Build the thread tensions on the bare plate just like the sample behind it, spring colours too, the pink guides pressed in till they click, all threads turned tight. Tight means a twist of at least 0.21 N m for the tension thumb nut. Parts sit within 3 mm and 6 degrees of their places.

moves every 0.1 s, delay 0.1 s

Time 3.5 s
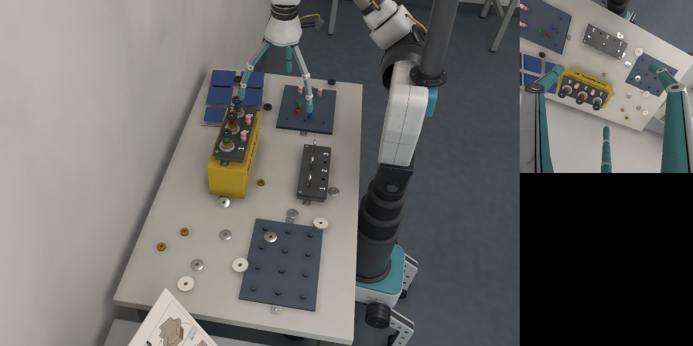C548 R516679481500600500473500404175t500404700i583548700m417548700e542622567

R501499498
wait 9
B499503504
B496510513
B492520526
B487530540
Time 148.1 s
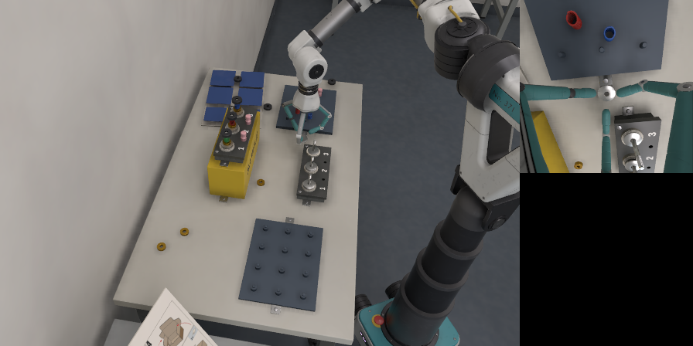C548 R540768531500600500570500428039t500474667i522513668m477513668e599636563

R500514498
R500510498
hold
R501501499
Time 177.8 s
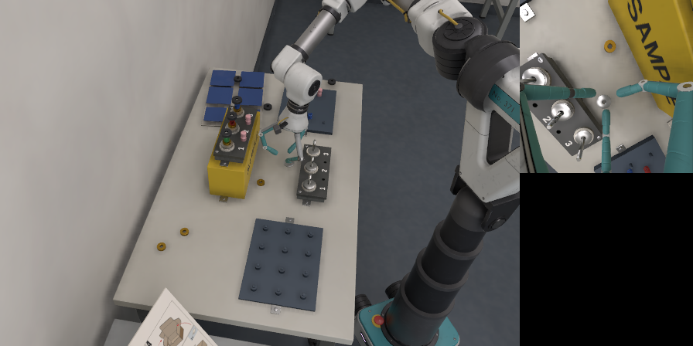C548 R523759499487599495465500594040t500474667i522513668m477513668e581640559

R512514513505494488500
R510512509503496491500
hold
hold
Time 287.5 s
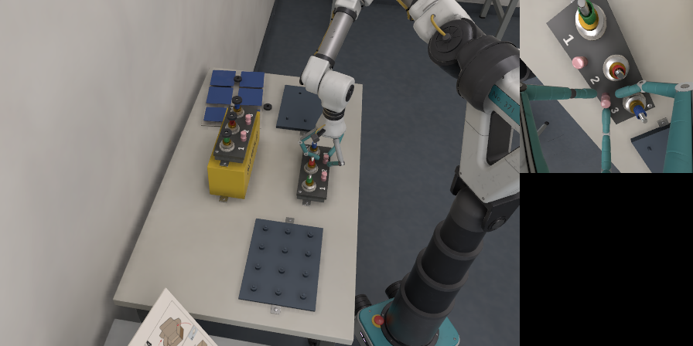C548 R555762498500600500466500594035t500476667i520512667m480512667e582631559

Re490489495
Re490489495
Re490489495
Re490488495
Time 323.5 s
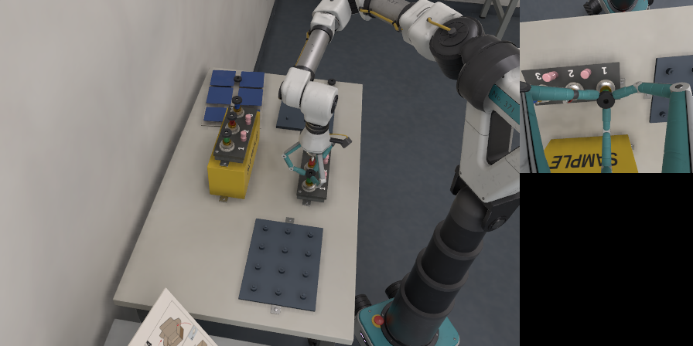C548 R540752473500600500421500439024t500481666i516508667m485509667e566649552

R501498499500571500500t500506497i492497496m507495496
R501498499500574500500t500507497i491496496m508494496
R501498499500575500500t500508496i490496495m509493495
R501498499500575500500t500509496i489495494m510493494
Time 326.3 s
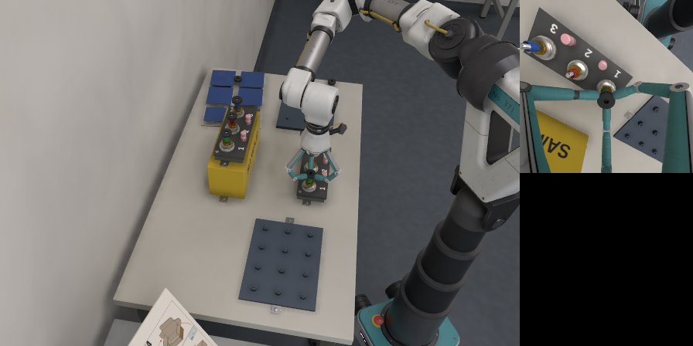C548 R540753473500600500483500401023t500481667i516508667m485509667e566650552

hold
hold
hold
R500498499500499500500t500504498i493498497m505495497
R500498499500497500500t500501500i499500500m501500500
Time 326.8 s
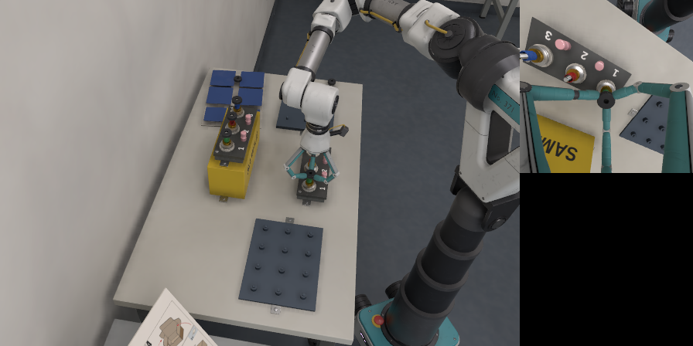C548 R540752473500600500481500402024t500481667i516508667m485509667e566650552

R500498499500496500500t500499500i501500500m499500500
R501499499500492500500t500499500i501501500m499501500
R501499499501474500500t500498499i501501499m498501499
R501499499501453500500t500498499i502501499m498501499
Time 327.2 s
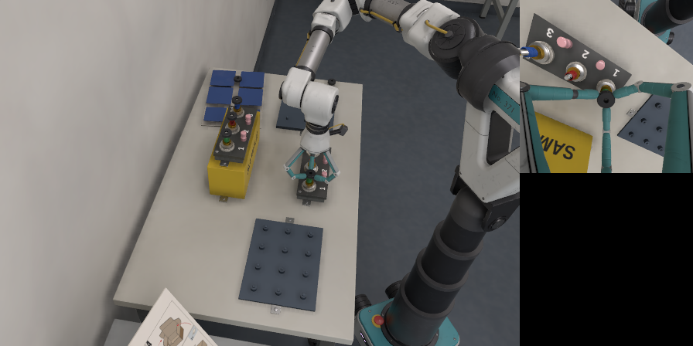C548 R540752473500600500497500400029t500478667i518510667m483510667e566650552

R501499499501436500500t500497500i503501500m498501500
R501499499500428500500t500499500i503502500m497502500
R502499500500425500500
R502499500500425500500t500500501m498501500
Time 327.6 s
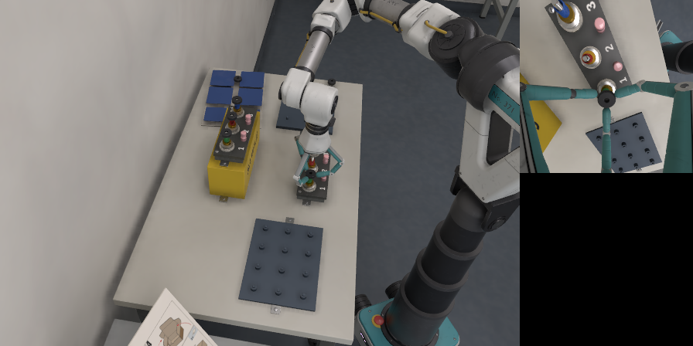C548 R540752473500600500559500419034t500476667i521512667m480512667e566650552

R502499499500425500500
R501499499500425500500m500500501
R501499499500424500500
R501499499500424500500
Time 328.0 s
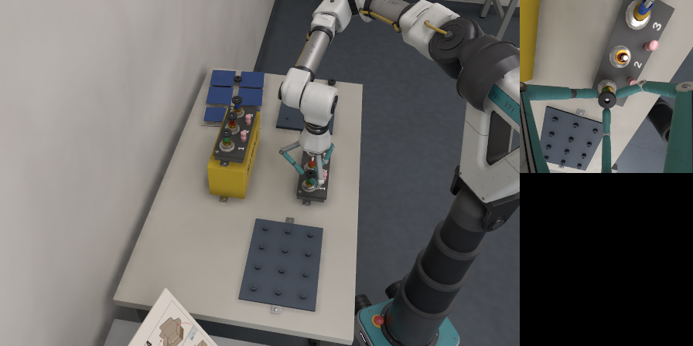C548 R540752473500600500599500489035t500476668i521512667m479512668e566650552

R502499499500424501500
R502499499500425501500e500493501
R502499499500425501500
R501498499500425500500
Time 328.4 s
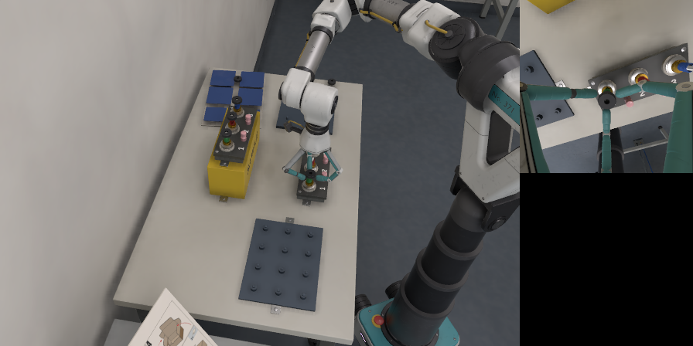C548 R540752473500600500576500565035t500476668i521512667m480512668e566649552

R501499500500425500500
R501499500500425500500
R501499500500425500500
R501498499500425500500
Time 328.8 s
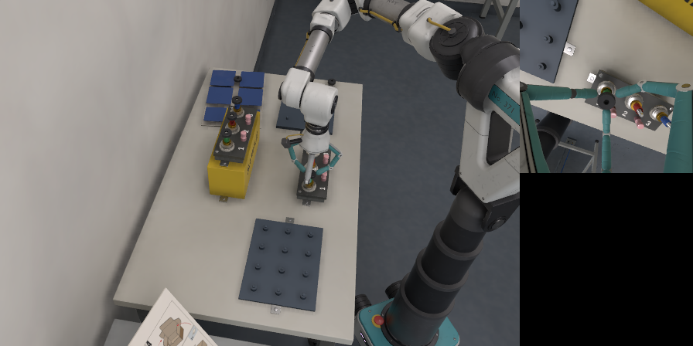C548 R540752473500600500504500600035t500476668i521512667m480512668e566649552

R502499499500425500500
R502499499500424500500
R502499499500424500500
R501499499500424500500
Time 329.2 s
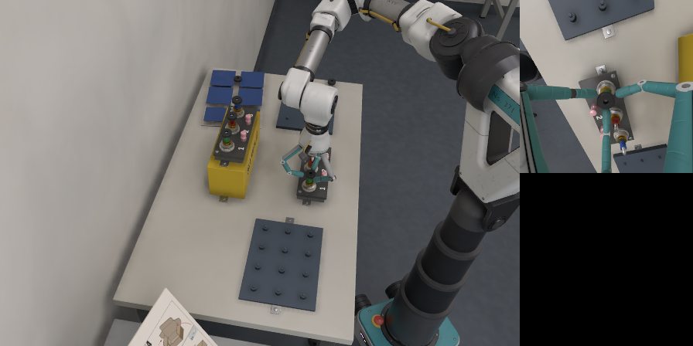C548 R540752473500600500429500570035t500476668i521512667m480512668e566649552

R501499499500425500500
R501499499500425500500
R501498499500425500500
R501498499500425500500
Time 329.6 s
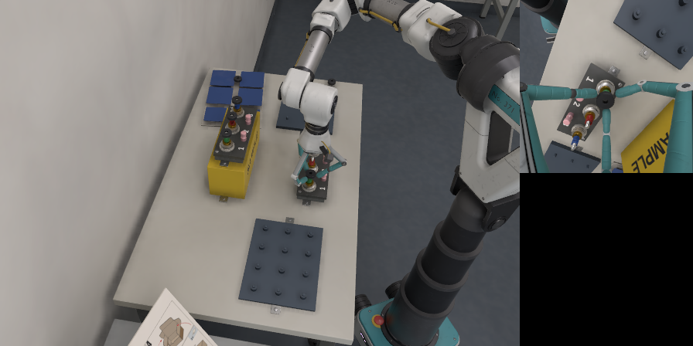C548 R540752473500600500400500496035t500476668i521512667m480512668e566649552

R502499499500425500500
R502499499500428500500
R502499499500447500500
hold
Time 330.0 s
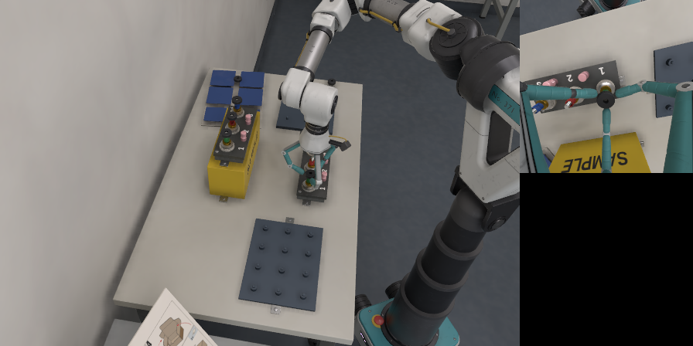C548 R540752473500600500432500427035t500476668i521512667m480512668e566649552

R501499499500488500500
hold
hold
hold
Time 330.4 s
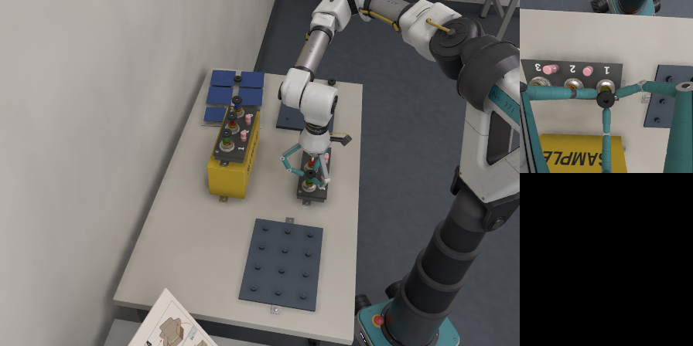C548 R540752473500600500440500420035t500476668i521512667m480512668e566649552

hold
R501499499500501500500t500505500i496498501m504497500
R501499499500502500500
R501499499500503500500t500505500i496498501m504497500
R501499499500504501500t500500499i495497500m505497500
R501499499500504501500i495497499m500500499
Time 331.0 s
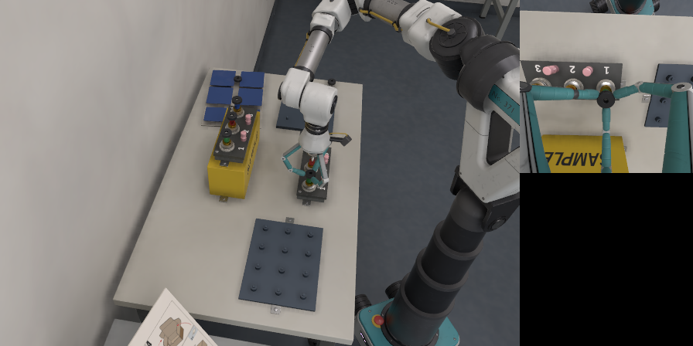C548 R540752473500600500437500422026t500480668i517509668m484509668e566649552

R502499499500508500500t500503498i498499498m502499498
R502499500500526500500t500508497i495498496m506497496
R502499500500547500500t500510496i492496495m509495495
R501498499500564500500
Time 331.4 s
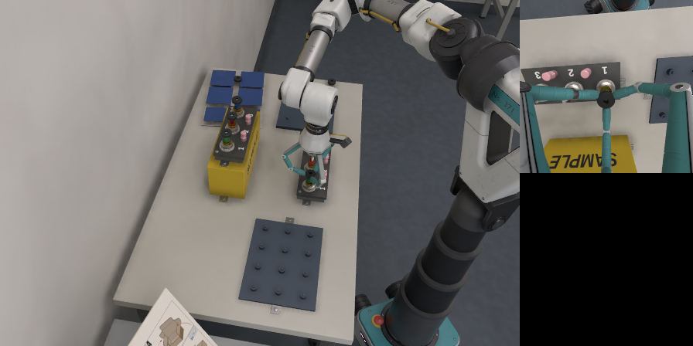C548 R540753473500600500422500438024t500481667i516509667m485509667e566649552

R501498498500571500500t500507497
R501498498500574500500m508494496
R501498498500575500500t500508496i490494495m509494495
R501498498500575500500t500510495i489494494m511493494
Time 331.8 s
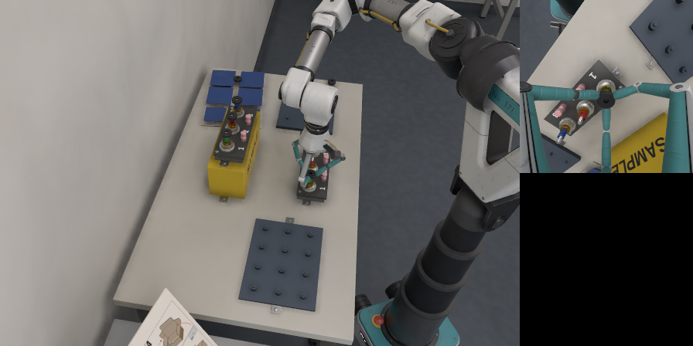C548 R540753473500600500401500512024t500481667i515509667m484509667e566649552

R501498498500575500500
R501498498500575500500
R500498498500575500500i489493494e500495501
R500498498500575500500
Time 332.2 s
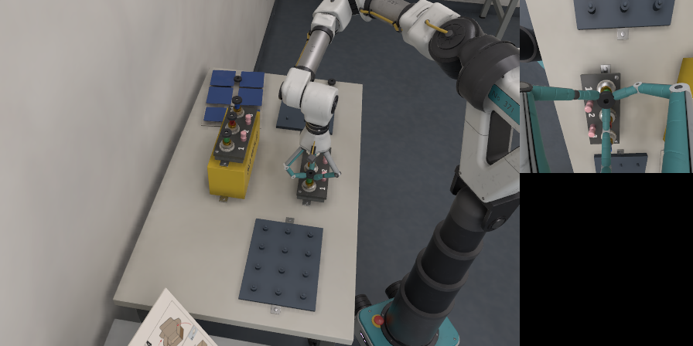C548 R541753473500600500441500581023t500482667i515509667m484509667e566650552

R500498498500575500500
R500498498500576500500
R500498498501576500500
R500498499501575500500
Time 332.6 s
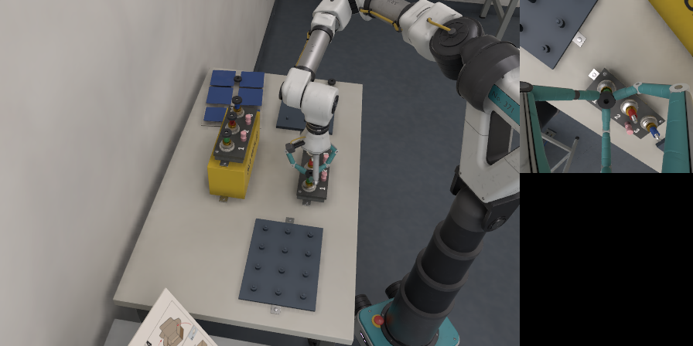C548 R541753473500600500529500596023t500482667i515510667m484509667e566649552

R500498499500575500500
R500498499500575500500
R500498499500575500500
R500498499500575500500
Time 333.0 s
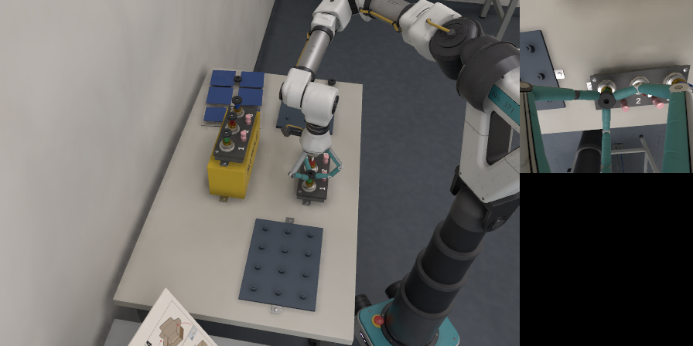C548 R540753473500600500585500553023t500482667i515509667m484509667e566649552

R500498499500575500500
R500498499500575500500
R500498499500575500500
R500498499500575499500
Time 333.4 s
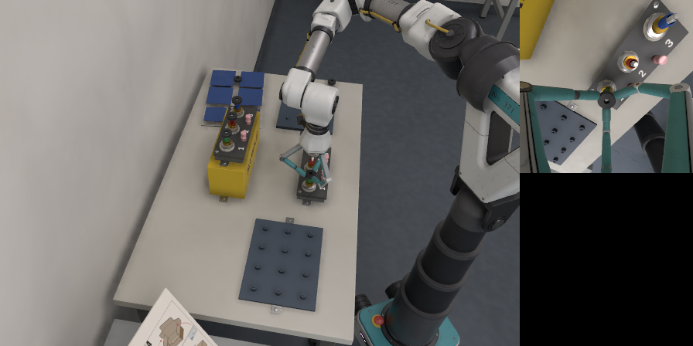C548 R540753473500600500597500474023t500482667i515509667m485509667e566650552

R500498499500576500500
R501498499500576500500
R501498499500575500500
R501498499500575500500
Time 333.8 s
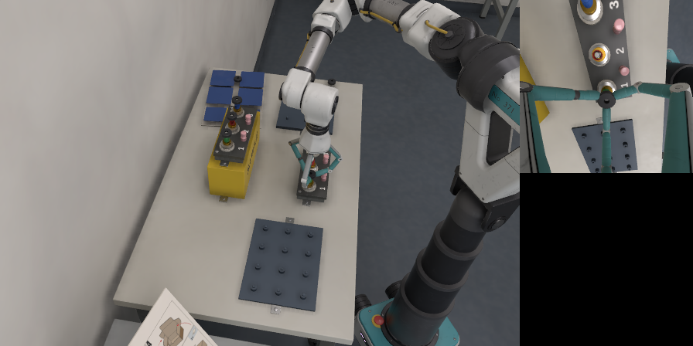C548 R540753473500600500546500411023t500482667i516509667m485509667e566650552

R501498499500571500500
R501498499500553500500
hold
Rt500507496i490494494m509495495
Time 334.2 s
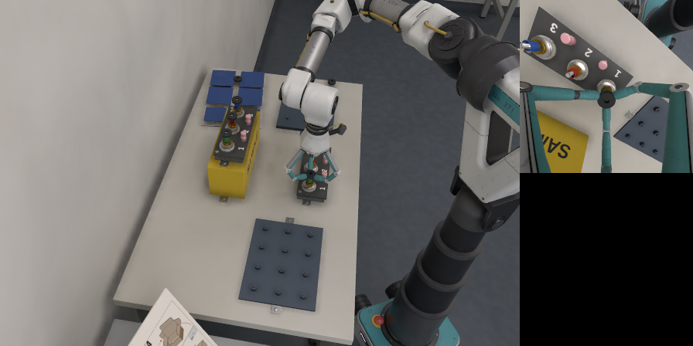C548 R540753473500600500485500401023t500482667i516509667m485509667e566650552

Rt500506497i492495495m507496496
hold
hold
R501498499500499500500t500503499i495497498m504498499
R501498499500498500500t500500499i499500500m501500500
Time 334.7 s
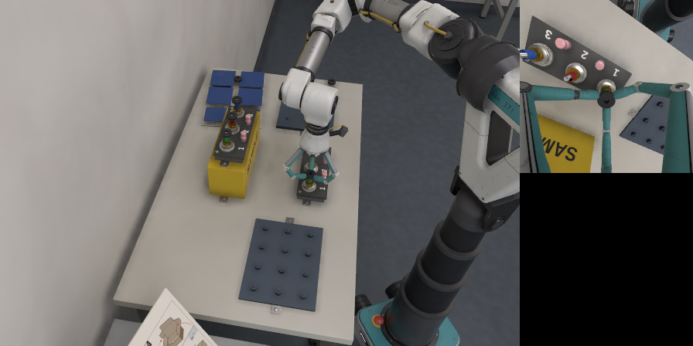C548 R540753473500600500482500402024t500481667i516509668m485509668e566650552

R501498499500497500500t500499500i501500500m499500500
R502499499500492500500t500499500i501501500m499501500
R502499499500474500500t500498499i501501499m498501499
R502499499500453500500t500497499i502501499m498501499
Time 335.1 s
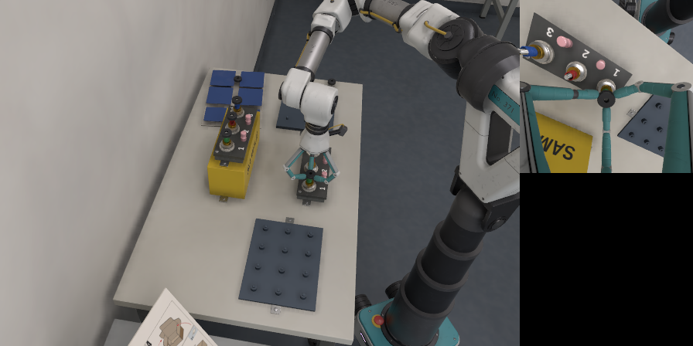C548 R540753473500600500491500400028t500479667i518510668m483510668e566650552

R501499499500436500500t500497500i503501500m497502500
R501499499500429500500e500494501
R501499499500426500500i501501500m498501500
R502498499500425500500
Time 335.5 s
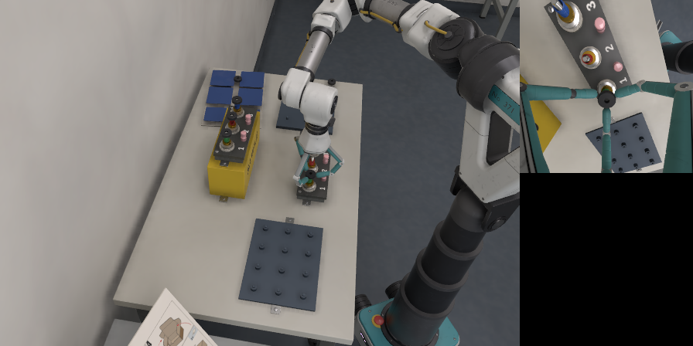C548 R540753473500600500559499419034t500476667i521511668m480512667e566650552

R502499500500425501500m499500500
R502499500500425501500
R502499500500425501500
R501499499501424500500
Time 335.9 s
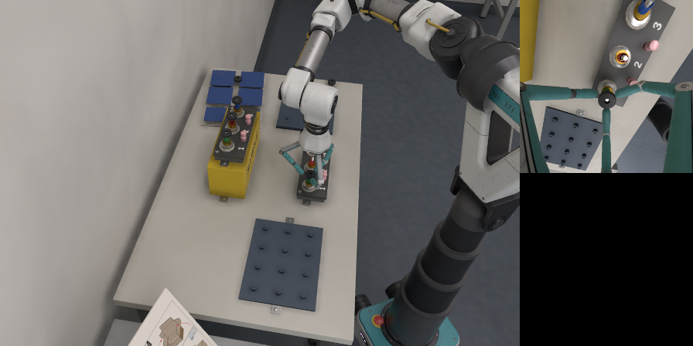C548 R540753473500600499599500488035t500476667i520512667m480512667e566649552

R501499499501424500500
R501499499500425500500
R501499499500425500500
R502498499500425500500
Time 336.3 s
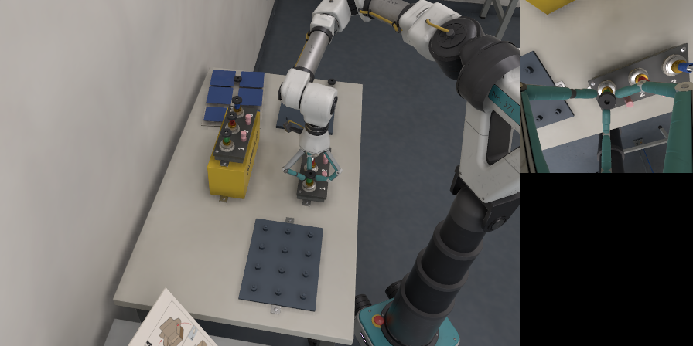C548 R540753473500600500569500572035t500476667i520512667m480512667e566650552

R502498499500425501500
R501499499500425500500
R501499499500425500500
R501499499500425500500
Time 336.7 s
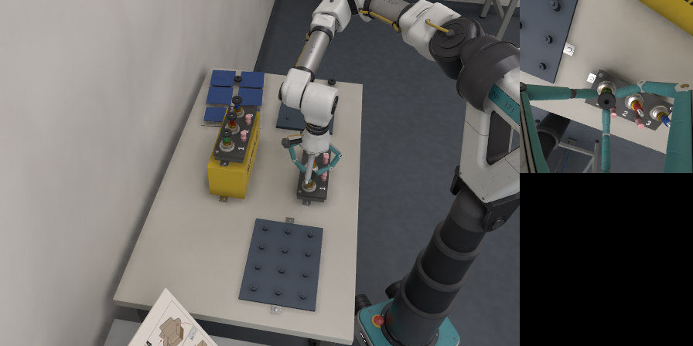C548 R540753473500600500504500600035t500476667i520512667m480512667e566650552

R501499499500424500500
R502499499500424500500
R502499500500425500500
R501499499500425500500
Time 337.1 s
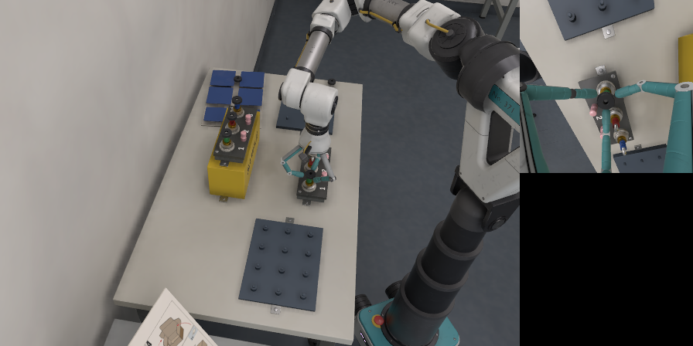C548 R540753473500600500422500563035t500476667i520512667m480512667e566650552

R501499499500425500500
R501499499500425500500
R501499499500425500500
R501498499500425500500
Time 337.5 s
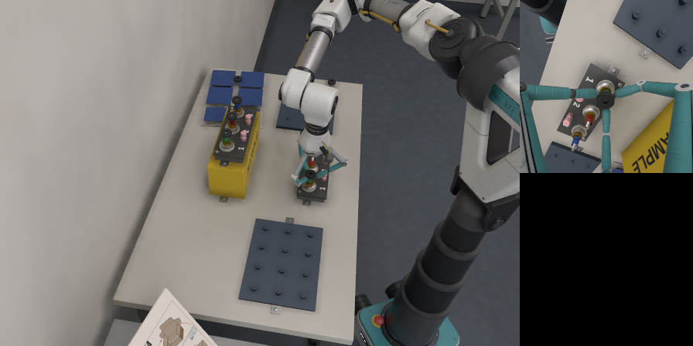C548 R540753473500600500400500496035t500476667i520512667m480512667e566650552

R501498499500424500500
R502499499500428500500e500494501
R502499499500447500500
hold
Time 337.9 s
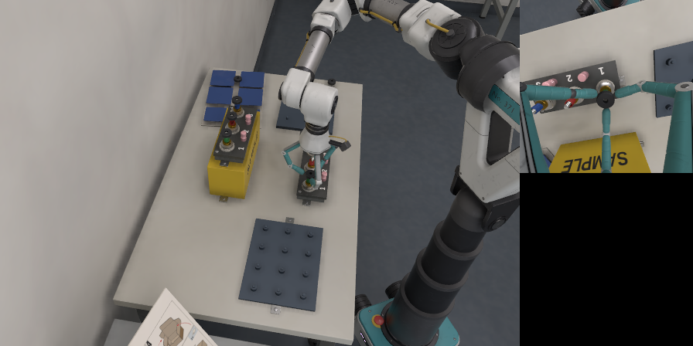C548 R540753473500600500435500424035t500476667i520512667m480512667e566649552

hold
R502499500
hold
hold
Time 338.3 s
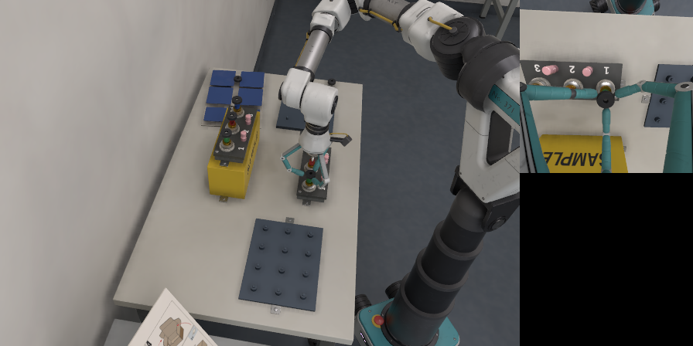C548 R540753473500600500439500421035t500476667i520512667m480512667e566649552

R501499499500501500500t500505500i496498500m504498500
R501499499500502500500
R501499499500503500500t500505500i496498500m504498500
R501499499500504500500t500499500i496498500m504498500
R501499499500504500500t500499500i501500500m504497500
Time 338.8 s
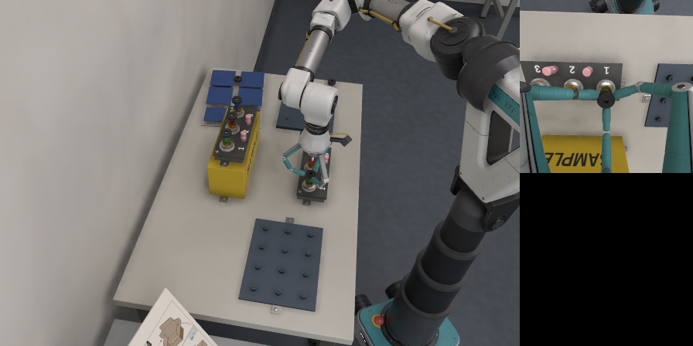C548 R540753473500600500437500422026t500480668i517510668m484510667e566649552

R501499499500508500500t500503499i498499499m501499499
R502499499500526500500t500508497i494497497m505497497
R502499499500547500500t500509495i491495495m506496495
R502499499500563500500t500507496
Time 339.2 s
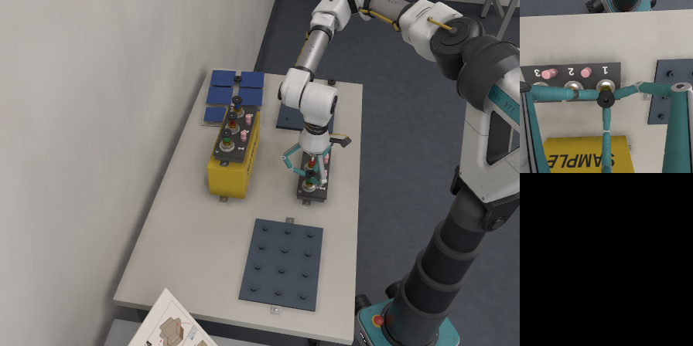C548 R540753473500600500426500433024t500481667i516509667m485510667e566649552

R501499499500571500500m507495496
R501498499501574500500t500507497m507494496
R501498499501575500500t500508496i491494495m508494495
R501498498500575500500t500509496i490494495m509493495
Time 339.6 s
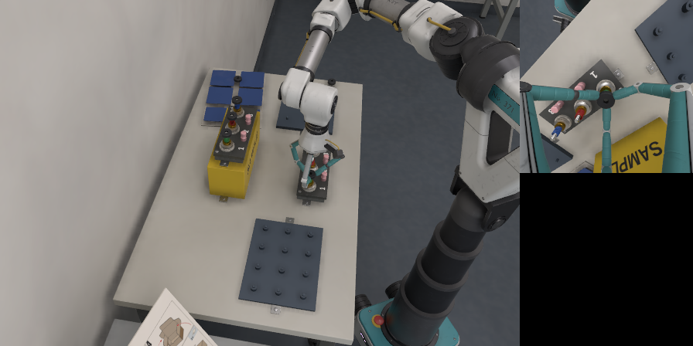C548 R540753473500600500400500502024t500481667i516509667m485509667e566649552

R501498498500575500500t500510495m510493494
R501498498500575500500
R501498498500575500500i490493494
R501498498500575500500
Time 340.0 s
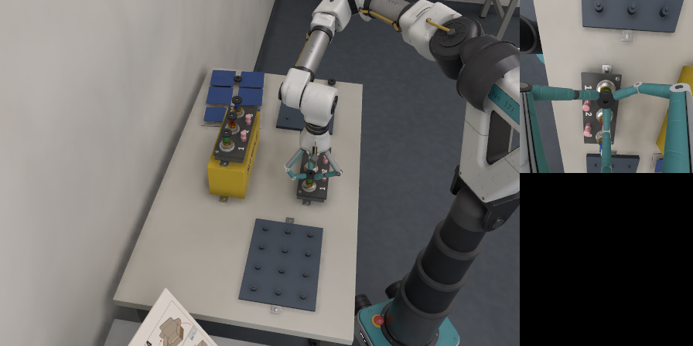C548 R540753473500600500441500581023t500482667i515510667m485509667e566649552

R501498498500575500500
R500498498500575500500
R500498498501575500500
R500498498501575500500
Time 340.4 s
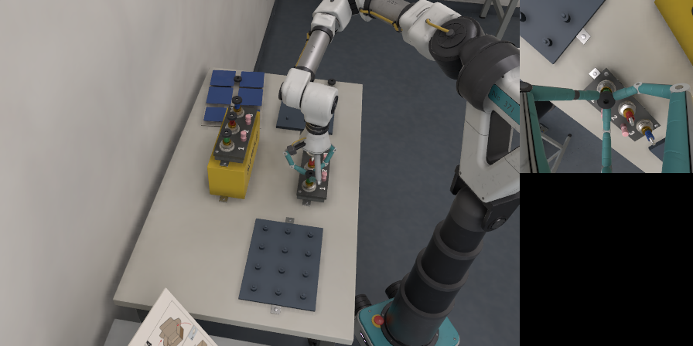C548 R540753473500600500519500598023t500482666i515510667m485510667e566650552

R500498498501575500500
R500498498500575500500
R500498498500575500500
R500498499500575500500
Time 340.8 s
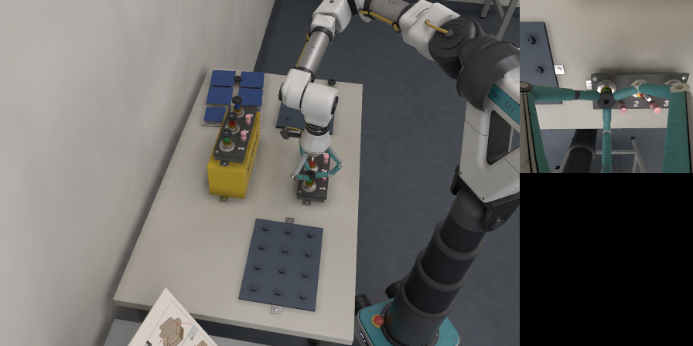C548 R541753473500600500579500561023t500482666i515510667m485510667e566650552

R500498499500575500500
R500498499500575500500t500508496i490492494m510491493
R500498499500575500500e501495501
R500498499500575500500
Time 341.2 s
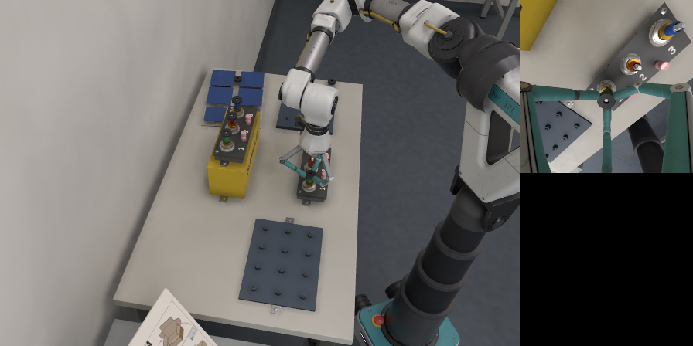C548 R541753473500600500599500484023t500482666i515510667m485510667e566650552

R500498499501576500500
R500498499500576500500
R500498499500575500500
R500498499500575500500
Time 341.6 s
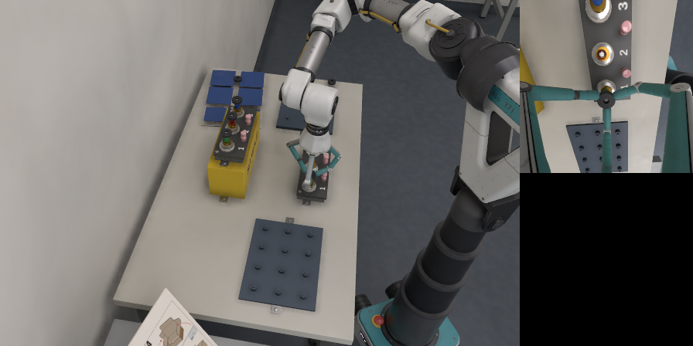C548 R540753473500600500546500411023t500482666i516509667m486510667e566650552

R501498500500571500500
R501498500500552500500
R501498500500530500500
hold
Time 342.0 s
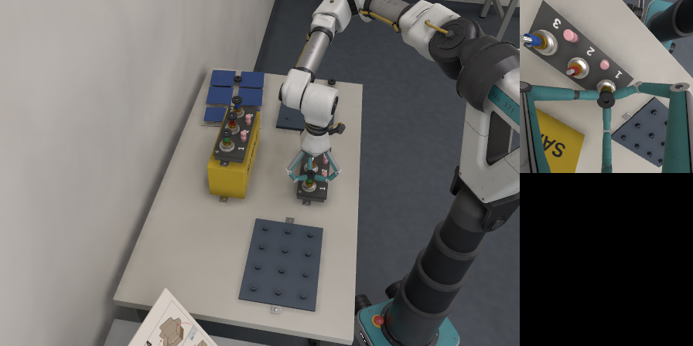C548 R540753473500600500488500401023t500482667i516509667m486510667e566650552

R501498499
hold
Rm509491494
hold
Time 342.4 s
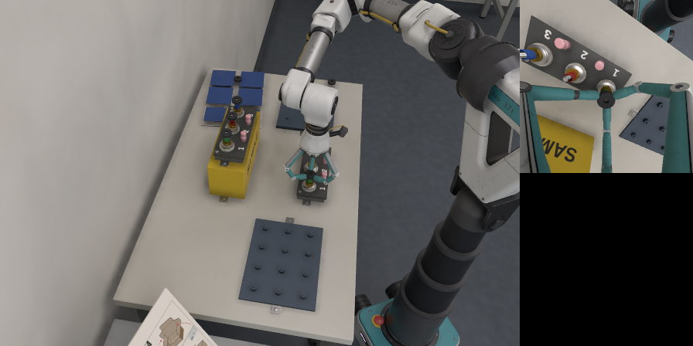C548 R540753473500600500482500402023t500482667i516509667m486509667e566650552

Rt500504498i494497497m504495497
R501498499500499500500t500501500i499500500m501500500
R501498500500497500500t500499500i501500500m499501500
R501498500500496500500t500499500i501501500m499501500
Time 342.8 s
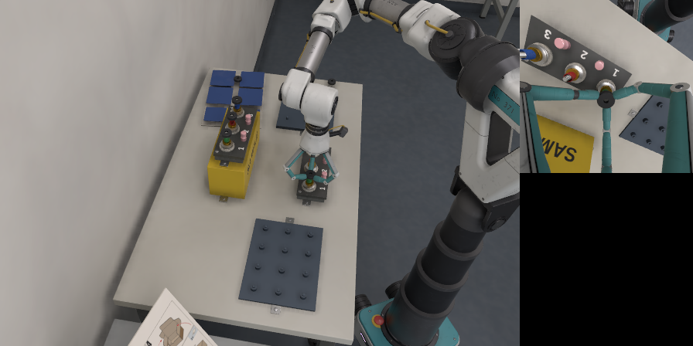C548 R540753473500600500483500401026t500480667i517510667m485510667e566650552

R501499499500484500500t500498500i502501500m498501500
R501499499500465500500t500497500i502501500m498501500
R502499499500446500500t500497499i503501499m497501499
R502499499500434500500t500499499
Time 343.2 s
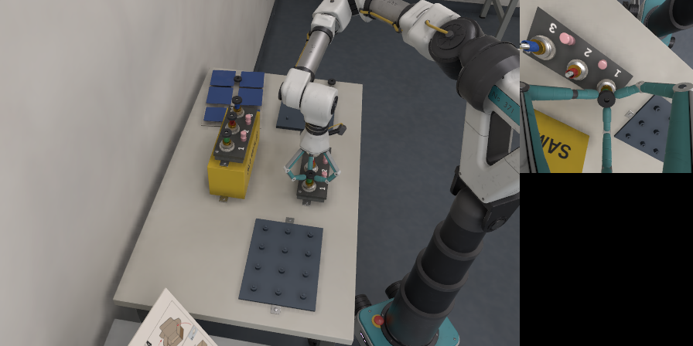C548 R540753473500600500504500400031t500477667i519511668m483511667e566650552

R502499499500429500500m498501500
R502499499500428500500t500500501i500500501m498501501
R501499499500428500500
R501499499500428501500
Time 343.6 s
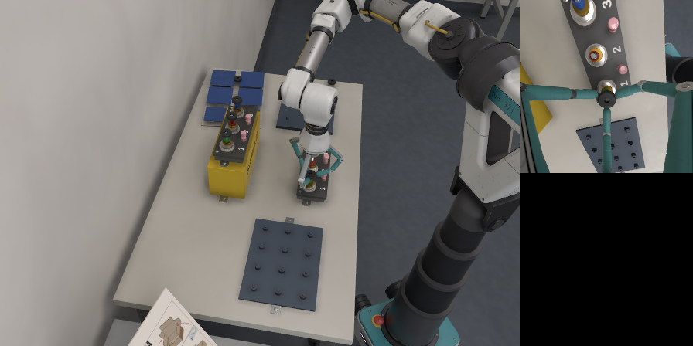C548 R540753473500600500572499431034t500477667i521512667m480512667e566650552

R501499499500428501500m499500500
R502499499500427501500
R502499499500427500500
R502499499500427500500
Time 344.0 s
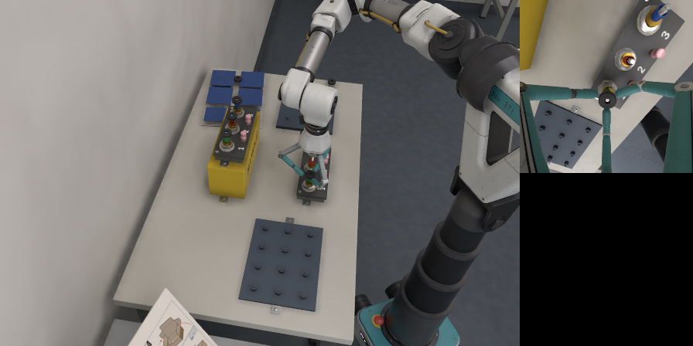C548 R540753473500600500599500513035t500477667i520512668m479512667e566650552

R501499499500428500500e501495502
R501498499500428501500
R501498499500428501500
R502499500500428501500
